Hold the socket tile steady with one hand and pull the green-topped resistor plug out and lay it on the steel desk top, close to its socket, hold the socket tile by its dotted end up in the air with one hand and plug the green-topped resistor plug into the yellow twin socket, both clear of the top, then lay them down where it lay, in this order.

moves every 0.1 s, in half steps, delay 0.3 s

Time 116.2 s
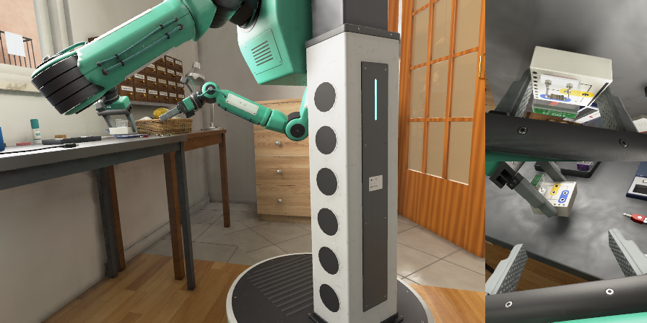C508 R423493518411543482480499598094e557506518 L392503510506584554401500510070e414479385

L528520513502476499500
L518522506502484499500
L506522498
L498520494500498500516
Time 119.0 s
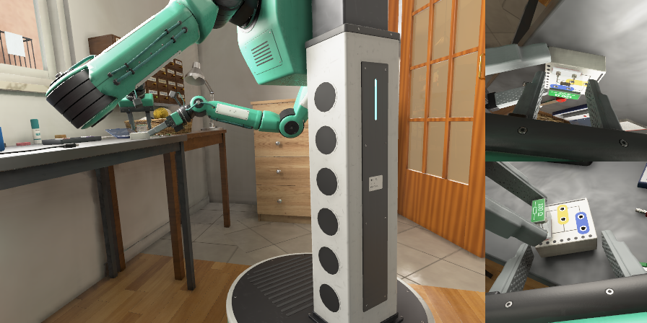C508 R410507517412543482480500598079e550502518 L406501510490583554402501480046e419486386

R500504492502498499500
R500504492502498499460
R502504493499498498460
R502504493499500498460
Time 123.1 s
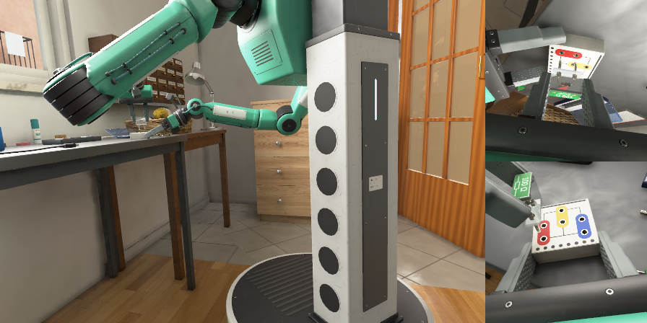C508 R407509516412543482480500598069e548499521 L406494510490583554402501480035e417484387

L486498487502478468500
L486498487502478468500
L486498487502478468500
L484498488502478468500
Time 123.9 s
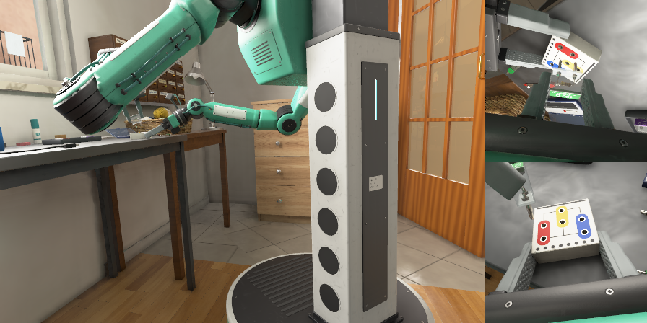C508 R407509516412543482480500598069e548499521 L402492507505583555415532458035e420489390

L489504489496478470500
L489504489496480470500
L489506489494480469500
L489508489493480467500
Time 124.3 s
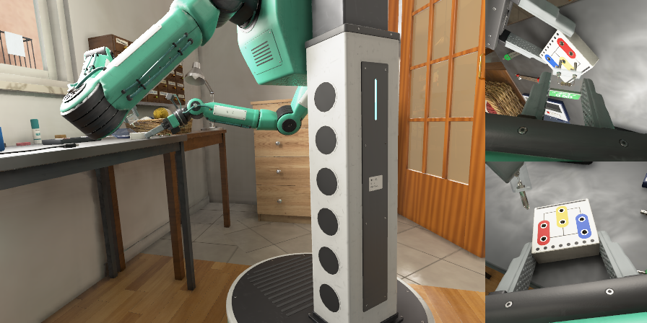C508 R407509516412543482480500598069e548499521 L399492505516582555433550445035e421492392

L491508488494480469500
L491510488492480469500
L491512488490482470500
L491512488490482470500
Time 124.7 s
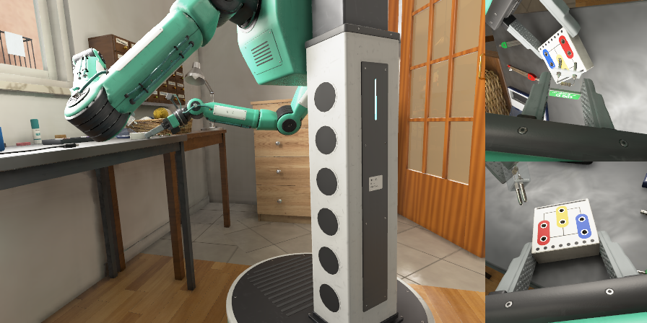C508 R407509516412543482480500598069e548499521 L397492504527579555455560434035e422493395

L491512488490482470500
L491512488489482468500e474488542
L493512488487482468500e467476532
L492514486485482469500e470480535
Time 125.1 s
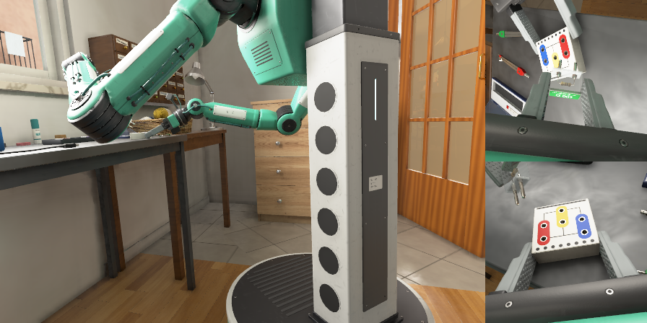C508 R407509516412543482480500598069e548499521 L394494502537576553480563425035e422494397

L493516488485482469500
L493514489486482471500
L495516489484484471500e475490546
L494518487484484471500e465476532
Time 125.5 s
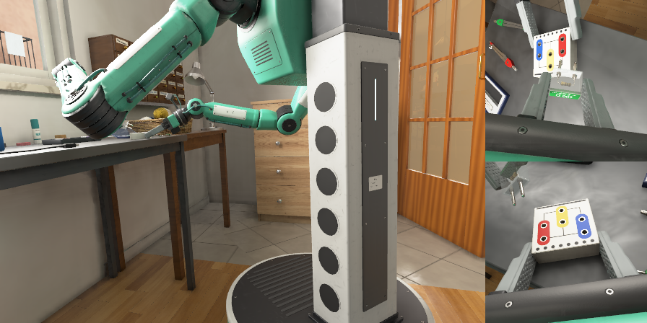C508 R407509516412543482480500598069e548499521 L393496500547572552505556418035e420491396

L494518487482484472500e468478533
L494516485482486472500
L494516487483488474500
L497518488483488474500e473488547
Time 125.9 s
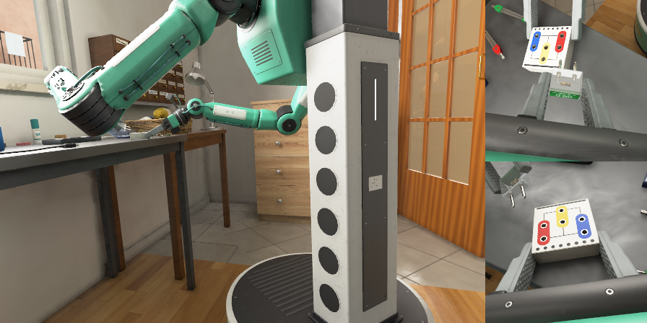C508 R407509516412543482480500598069e548499521 L391499499556566550526543414035e418489395

L497518488483488474500e469478539
L496516486483488476500e473484545
L496516486482488478500
L497516488484488477500
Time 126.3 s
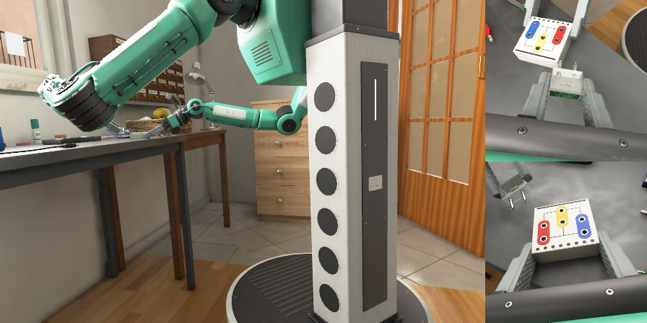C508 R407509516412543482480500598069e548499521 L390502497564561547542523412035e415486395

L498512492490492486500
L500506494497498495500
hold
hold
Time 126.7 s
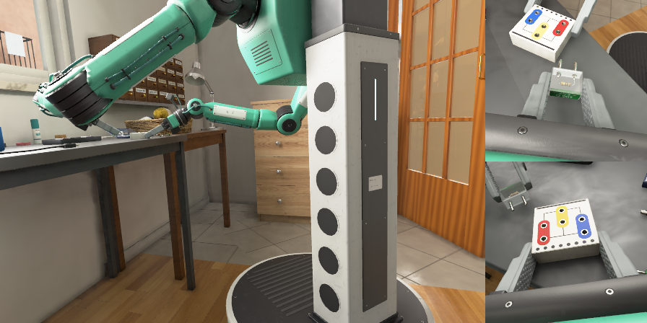C508 R407509516412543482480500598069e548499521 L389505495571555545552503415035e413483395

L501512496
L501520496
L500524494
L502522493
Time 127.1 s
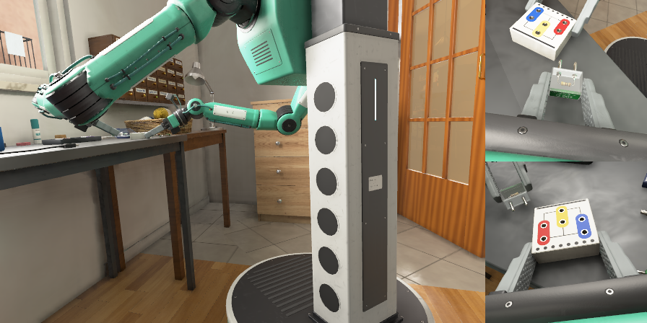C508 R407509516412543482480500598069e548499521 L389505495571554544552500415035e413483395

hold
L501506496
hold
hold
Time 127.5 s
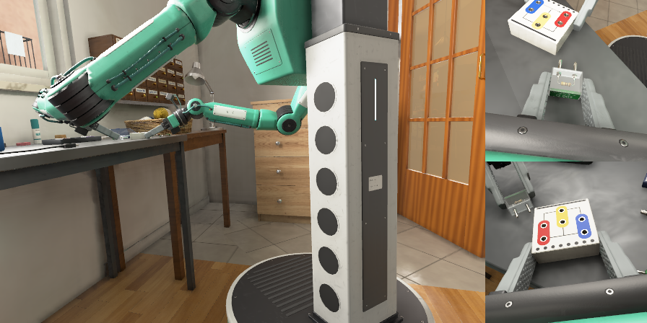C508 R407509516412543482480500598069e549499521 L389508495571554544552500415035e414484396

R500504494500498500510 L500506494501500498523
R500504494500498500509
hold
R502504491501500498500
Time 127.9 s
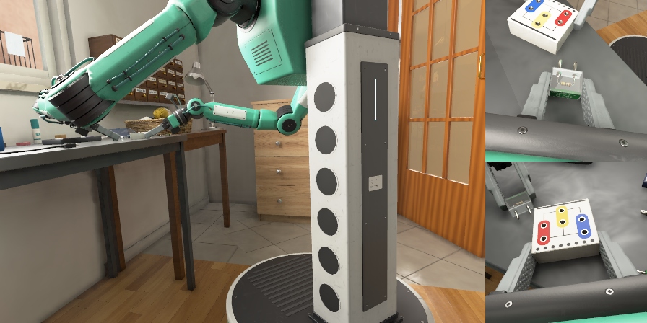C508 R407509516412543482480500598069e548499521 L389509496572554544552500415038e414485396

R500504492 L500500494
R494504491 L498488492
R487504489 L494476491
R484504488500498500500 L491470490
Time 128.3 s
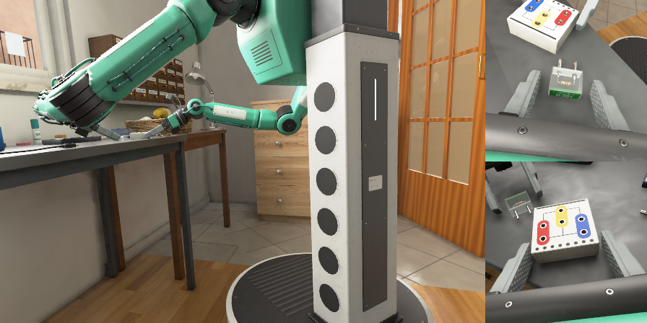C508 R407509516412543482480500598078e549499521 L389509495572553544552500415058e414485396

R484504488e481472524 L491474490e475484540
L495486491
L500498492
hold
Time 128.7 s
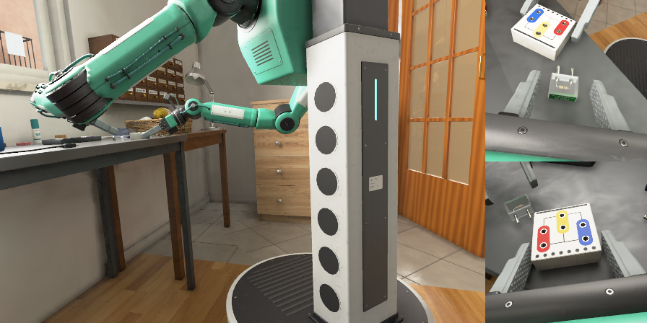C508 R405509516412543481479500598078e546498521 L388503495572554544552500415058e412483396

R500504492500500500460
R502504491500500500460 L500504494
R502504491501500498460
R502504493501498498490
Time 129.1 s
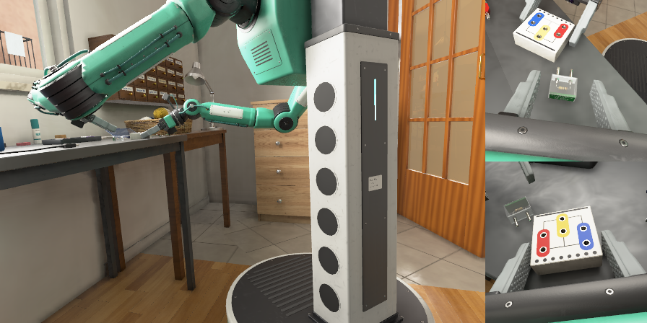C508 R404509516412543481479500598075e546496522 L387501494572554544552500415058e411480394

R502504493499498498490
R502504493500500500490
hold
hold
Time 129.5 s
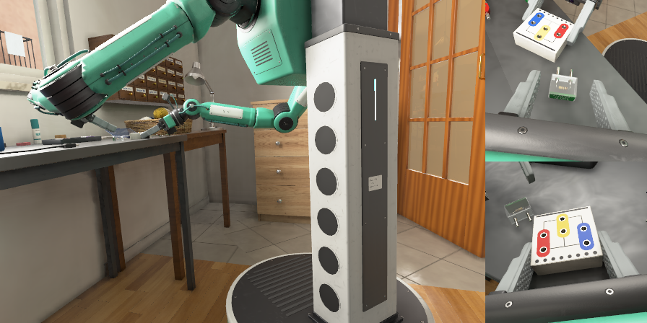C508 R404509515412543481479500598069e545496522 L387501494572554544552500415058e411480394

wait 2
R502478493
R505454495
R512442499
R521448503
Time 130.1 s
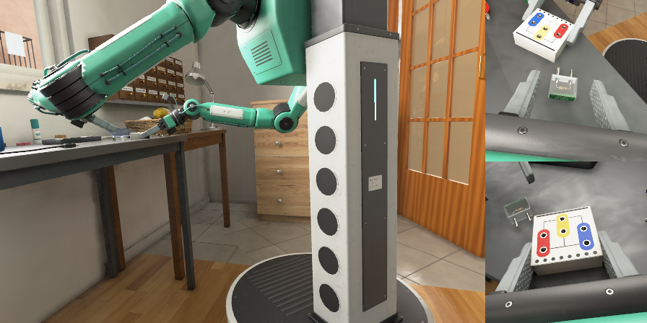C508 R404509515411543482480500598069e546497522 L387501494572554544552500415058e411480394

R529450507
R529456509 L502504493
R519474503
hold
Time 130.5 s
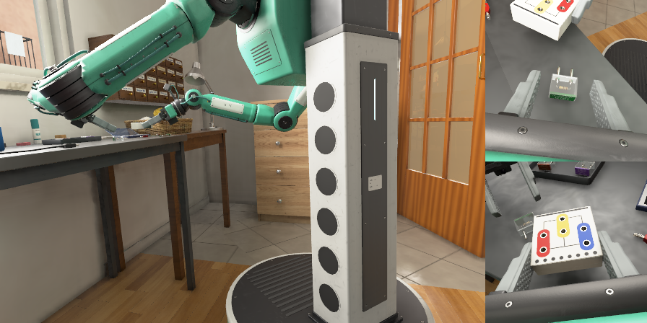C508 R406498517412543482480500598069e546495525 L387501494572554544552500415058e411480394

hold
R498504492
hold
hold
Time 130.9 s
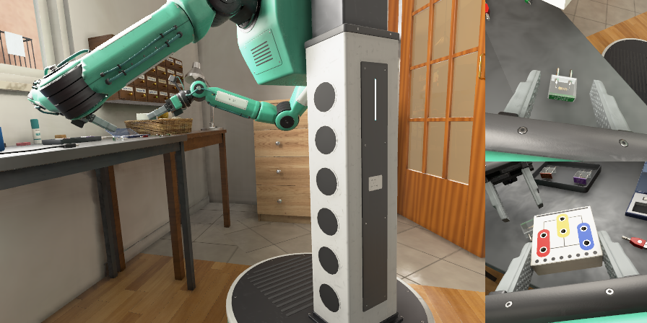C508 R411491519412543482480500598069e548494529 L387501494572554544552500415058e411480394

R502504491
R501504489
R501504489
hold
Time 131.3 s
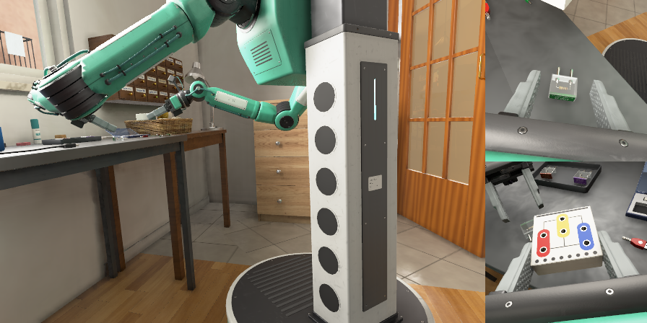C508 R410491519412543481480500598069e548494528 L387501494572554544552500415058e411480394

hold
L505520497500498500496
L511534501501498502493
L511536501
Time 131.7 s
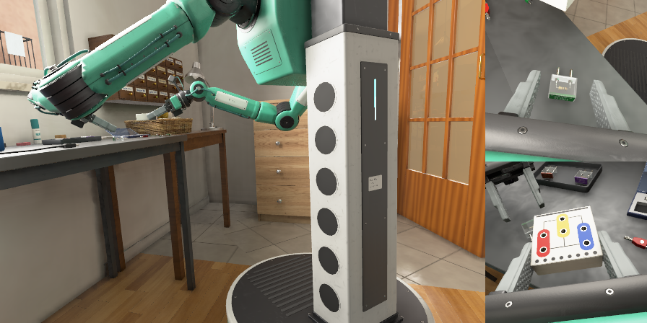C508 R411491518412543482480500598069e548495528 L387501494572554544552500415058e411480394

L508528498500498500497
L503520495
L500516494
hold
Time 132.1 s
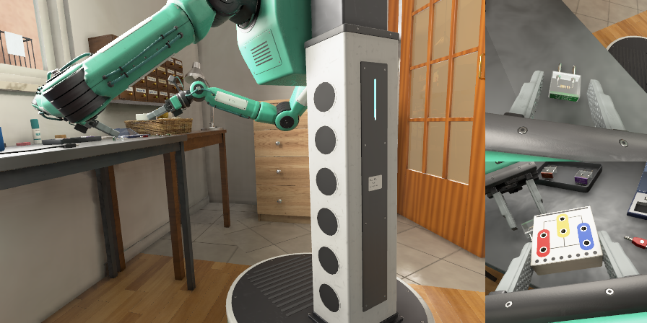C508 R410491518412543482480500598069e548495528 L389507496571554544553500415048e412482394

L500506494500500500500
L500504494500500500460
L500504494500500500460
L502504493500500500490
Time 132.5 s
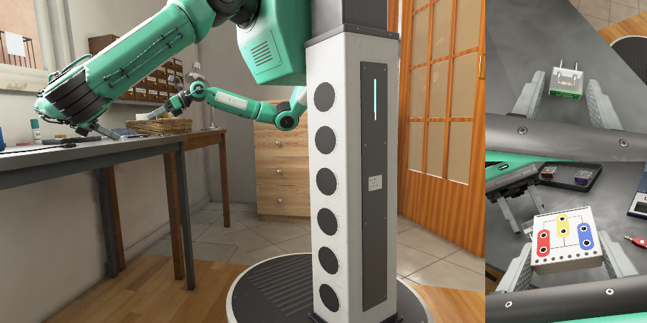C508 R410491518412543482480500598069e548495528 L389509496571554545553500415048e413483395

L502504493502500499490
L500504494502498499490
hold
hold
hold
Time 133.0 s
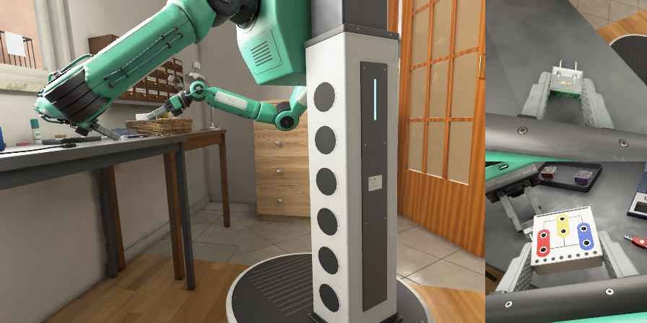C508 R410491518412543481480500598069e548495528 L389509495571555544553500415035e413483395

hold
L503470495
L503436495502502499500
L503432495505504505500
L504446499509506510500
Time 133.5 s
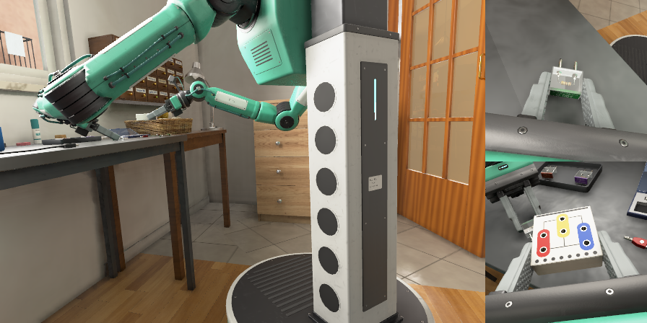C508 R410491518412543482480500598069e548495528 L389508496571555545553500415035e413483394

L504462501515508517500
L505474505520512522500
L506482507523514525500
L506482507522512527500
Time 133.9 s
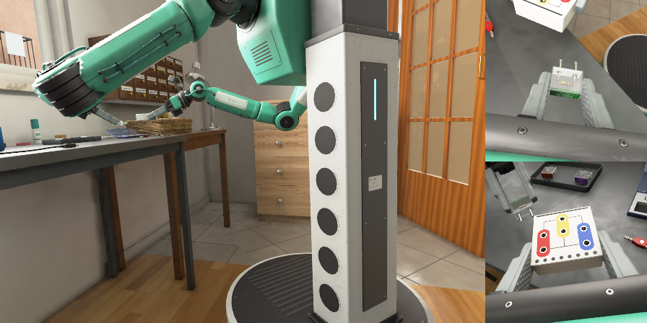C508 R411491518412543482480500598069e548495528 L389494496569557544550507413035e410479393

L507484504522512527500
L507482504522514527500
L508484506520516528500
L506484507518516528500
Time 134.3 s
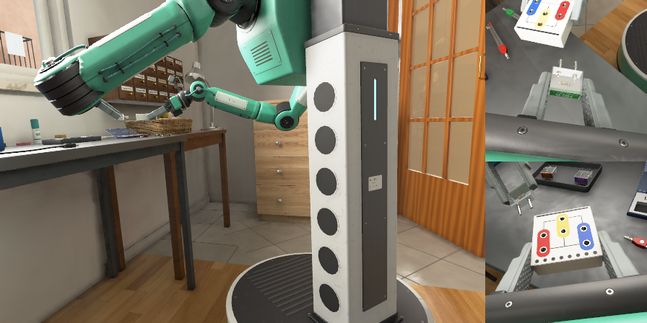C508 R410491518412543481480500598069e548495528 L391489499561563547537530412035e410478393

L505484505517516526500
L507486504518516528500
L510488506518516528500
L510488506516516529500e483504554
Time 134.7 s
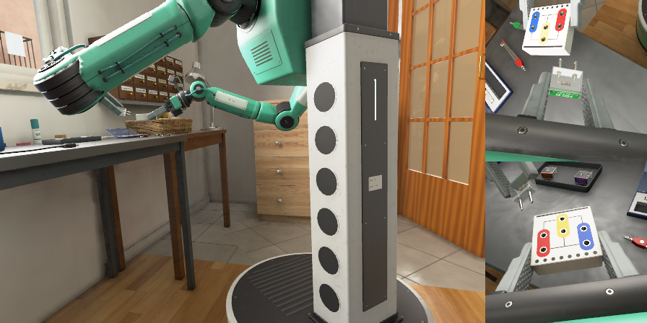C508 R411491518412543482480500598069e548495528 L392484502552569550518548414035e410478392

L510488506514518529500
L510490506514518527500
L507492504514518527500
L509492504512520530500
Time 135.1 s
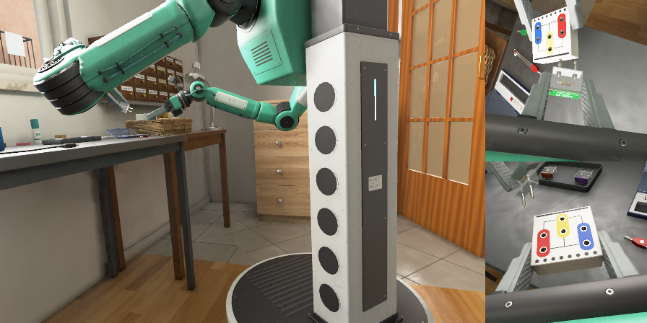C508 R410491518412543482480500598069e548495528 L394480504542574552495560420035e410478392

L509494504512520530500
L509496504510518528500
L511496503510518528500
L511496503508520531500e481498555
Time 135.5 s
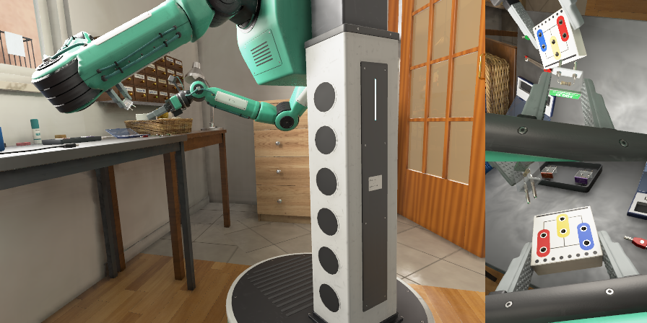C508 R410491518412543481480500598069e548495528 L396477507532578553469562428035e409477393

L511498503508520529500
L511500503508520529500
L511502503506522530500
L511502501503522528500
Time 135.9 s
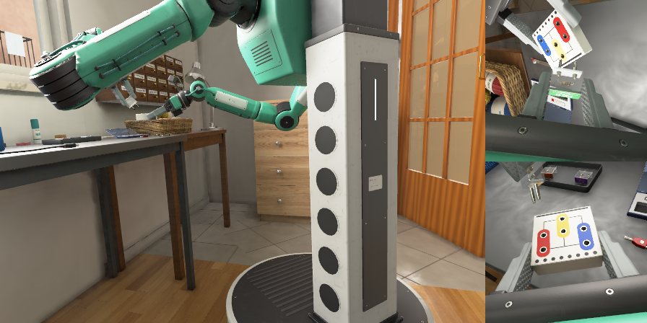C508 R410491518412543482480500598069e548495528 L398476509522581554445556438035e408475393

L509502502503520528500
L508504500503518528500e484504558
L508506500503518528500
L508508500503518526500
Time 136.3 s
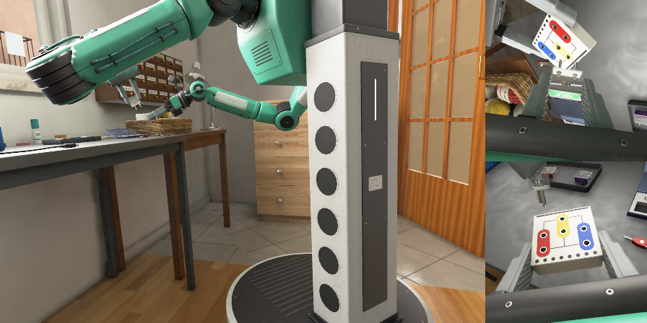C508 R410491518412543482480500598069e548495528 L401475512512584554424542450035e406473393

L506508498500518523500
L505508497499516521500
L505510497500514523500
L506510498500514523500
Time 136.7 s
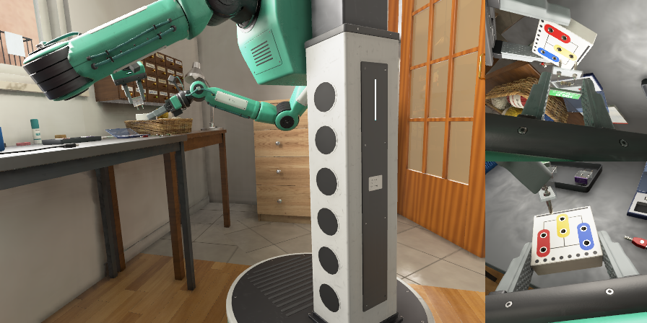C508 R410491518412543482480500598069e548495528 L403475514502584554412527461035e405470393

L506508498499516521500
L505508497499514521500
L500508494501508512500
hold
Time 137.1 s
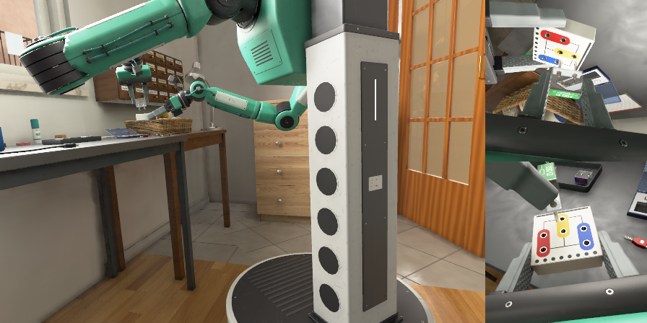C508 R410491518412543482480500598069e548495528 L406477516493585553404508474035e403467394

hold
L493510488
L493516488502498499500
L493516488
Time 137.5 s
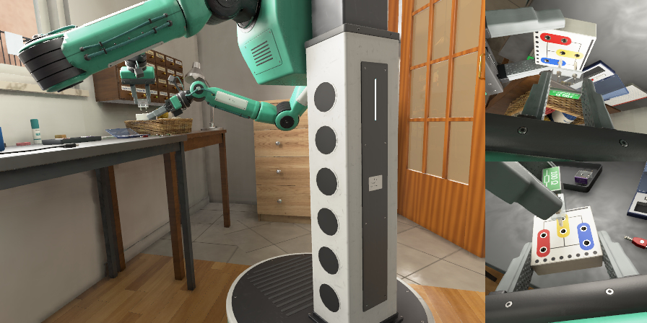C508 R411491518412543481480500598069e548495528 L407477517489584553402500480035e402466395

L494514487
L494514487
L493514489
L493514489
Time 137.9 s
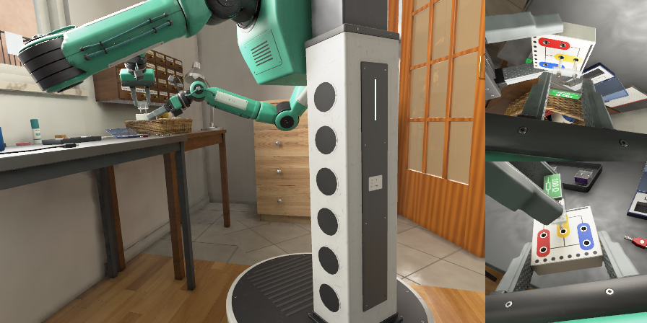C508 R410491518412543481480500598069e548495528 L407479517489584553402500480035e402466394

L494514487
L494512487
hold
hold
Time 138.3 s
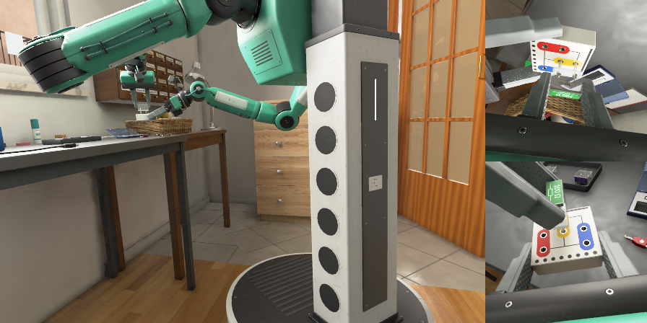C508 R410492518412543482480500598069e548494528 L407481517489584554402500480035e403467394

L495514489
R500500494501500502500 L495522489
L494524487
R500498492499498504500 L494520487
R500494492500498506500 L494520487
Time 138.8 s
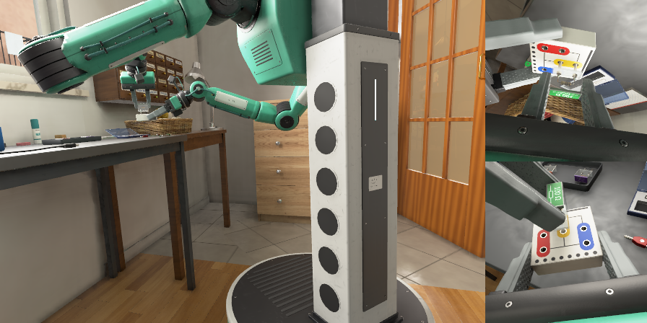C508 R411492518412544482480500598069e548494528 L407481517489583554402500480035e403467393

R500492492 L495522489
R500490492500498506500 L494526487
R500488492498498509500 L494526487
R500490492
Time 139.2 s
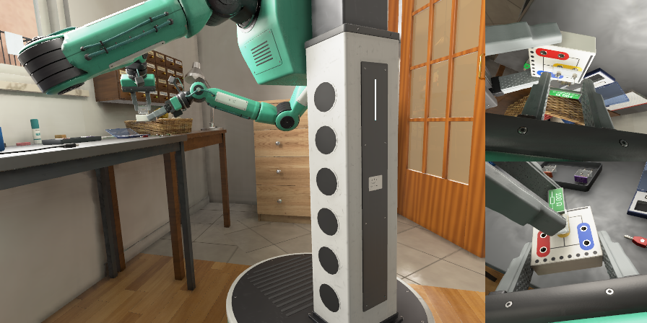C508 R410492518411543482480500598069e548495528 L407483517489583554402500480035e404467392

L495522489
hold
L494522487
R501492489499498504500 L496516486
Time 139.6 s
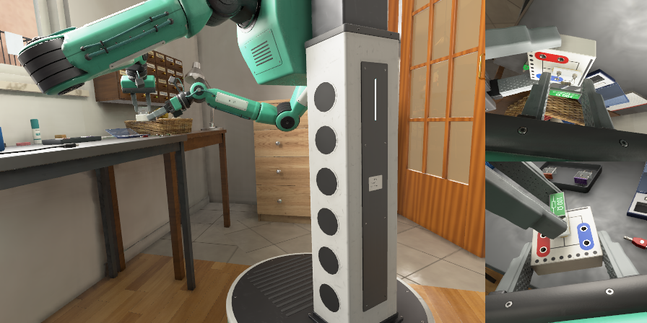C508 R410492518411542482480500598069e549495528 L407484517488583555402500480035e404468392

R502496491499498502500 L496512486
R502500491500498500500 L497508488
R500504494501498498500 L495506489
L495506489
hold
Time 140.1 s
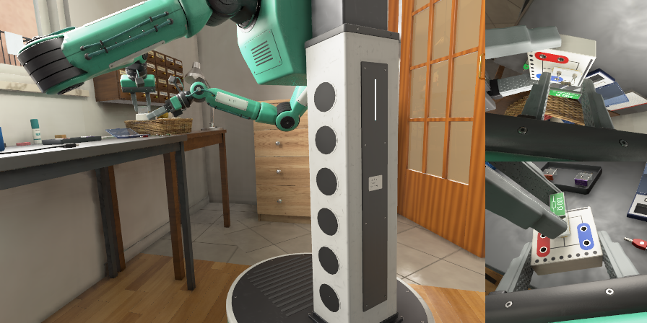C508 R410491518411541482480500598069e549495528 L407484517488583555402500480035e404467392

R502512493501500498500
hold
hold
L496510486499498498525
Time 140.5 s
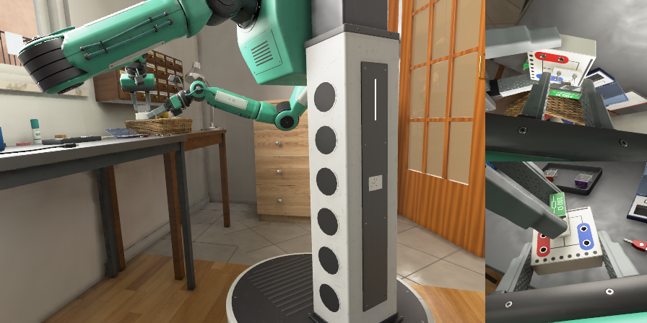C508 R410490518411542481480500598069e548494528 L407483517488583554402500480035e404467393

hold
hold
hold
L493504489502500499504
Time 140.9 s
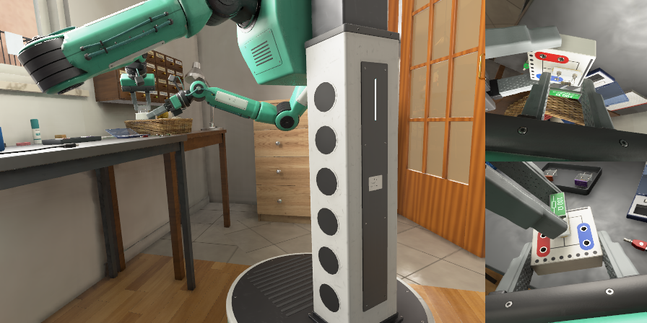C508 R410490518411542482480500598069e548495528 L407483517489583554402500480035e404467392

R502508493 L493502489
R502508493 L494500487500498500503
R500522492 L494500487
R497542490 L493500489501498498503
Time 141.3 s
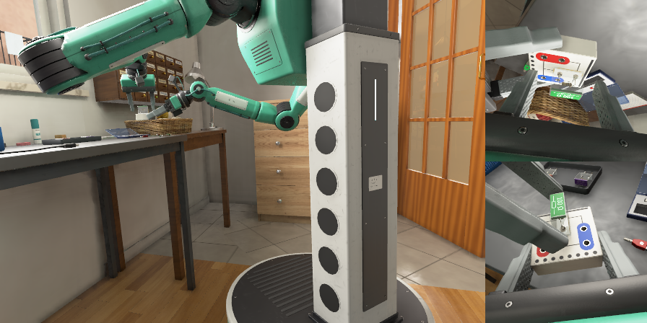C508 R410491518411542482480500598069e548495528 L407483517489584554402500480064e404467392

R486556485 L493500489501498498500
R474562482 L493502488502498499508
R472556481499498498500 L486516477
R481544482 L481532468499498498507
